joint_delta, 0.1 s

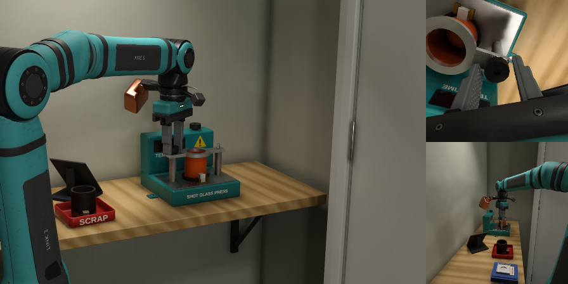R joints 9 -13 109 0 84 -89, 516 -69 131, 0 0 -100, -98 17 0, 39. Camera -1045 -707 573, 92 31 -25, 33 -94 2

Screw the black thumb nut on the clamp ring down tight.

R501501499500502170500
